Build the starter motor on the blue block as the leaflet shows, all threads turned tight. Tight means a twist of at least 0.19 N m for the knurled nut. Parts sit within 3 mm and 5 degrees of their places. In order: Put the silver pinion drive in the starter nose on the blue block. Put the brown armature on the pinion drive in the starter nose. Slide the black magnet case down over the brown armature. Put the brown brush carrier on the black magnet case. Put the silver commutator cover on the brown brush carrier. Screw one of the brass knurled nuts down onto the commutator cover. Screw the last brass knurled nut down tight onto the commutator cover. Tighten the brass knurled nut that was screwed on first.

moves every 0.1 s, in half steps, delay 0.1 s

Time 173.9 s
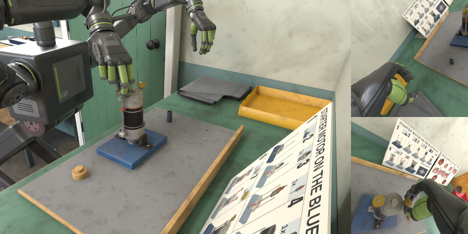C529 R468559389501600499556499417017t515531624i524562626m506564624r490542556l478542551e399516356 L524548484500600500444500583032t515477625i524430625m506429625r490460566l478461559e460523554

R498498500501492502500t500504499i500498500m500499500r500500501
R498498500501478502500t500499500i500501500m500501500r501499501
R499498498503442503500t500497500i500503500m500503500e470534462
R496498499502408500500t499496500i500504500m500505500
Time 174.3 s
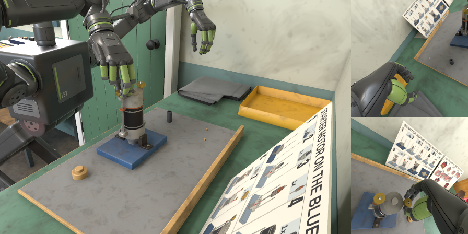C529 R468559389499600500566500425019t515530624i524563626m506565625r490541557l478542551e399517354 L524548484500600500444500583032t515477625i524430625m506429625r490460566l478461559e460523554

R494498499502394499500i500504500
R494498499500392498500i500504500m500501500l500500501e461574447
R497498497500392500500t500499500r500499502l501498503
R498498500500392500500i499501500r499499506l501497503
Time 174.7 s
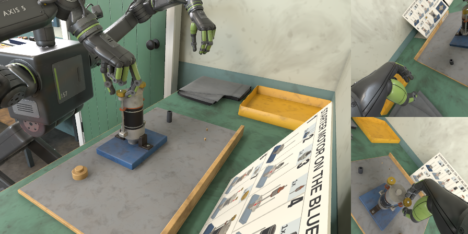C529 R467559389499600500600501494027t514526624i524568626m506569625r491541557l478542552e390532342 L524548484501600500444500583032t515477625i524430625m506429625r490460566l478461559e460523554

R498498500502392499500t501499500l500499504e504542483
R499498498502392499500l500499503
R500498498500392498500r500500502
R500500500500392500500r500500502l500500502e559504512
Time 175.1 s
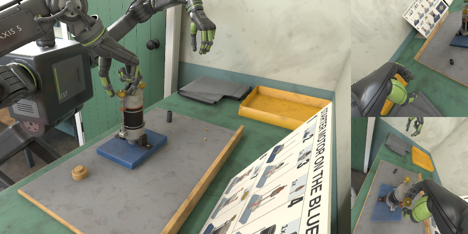C529 R467558388499600500573501568028t515525624i524568626m506568625r490540563l478539556e391541338 L524548484501600500444500583032t515477625i524430625m506429625r490460566l478461559e460523554

R500500500500392500500r500500502l501500502
R500498500500400498500r500500502
R500498502500438498500l501500502
R498498501500478500500
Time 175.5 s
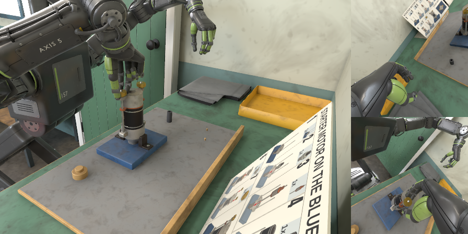C529 R468559388499600501507499600028t515525624i523568626m506568625r490540565l479539558e405542342 L524548484501600500444500583032t515477625i524430625m506429625r490460566l478461559e460523554

Rl500500501
hold
Rt500504500i500494499m500496500
R498500501499502498500
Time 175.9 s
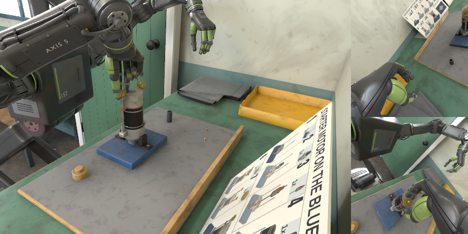C529 R468558388499600501503500600028t515525624i523568626m506568625r490540566l479539560e408542343 L523548484501600500444500583032t515477625i524430625m506429625r490460566l478461559e460523554

R498498501499504498500t500504500i500495500m500498500
R496498499499508498500t500503500i500501500m500502500
R496498499500520500500t500503500m500502500
R496498499500554500500t500503500e457500483
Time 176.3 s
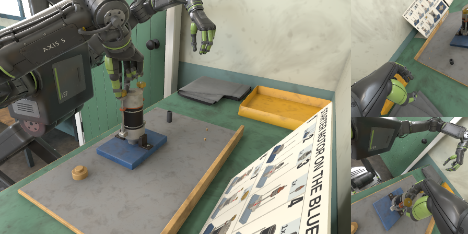C529 R468559388500600500508500600021t515530624i524565626m507567625r490540566l479539560e406542342 L524548484501600500444500583032t515477625i524430625m506429625r490460566l478461559e460523554

R498498501500588500500i500497499m500497499
R495498503500604498500t500506498i499494499m500495499r500501498l500501498e426492482
R497496503500608498500t501510496i499491498m499492497r500500497l501500497
R500496502500608498500t502513495i499491498m499492497r500500497l501500497
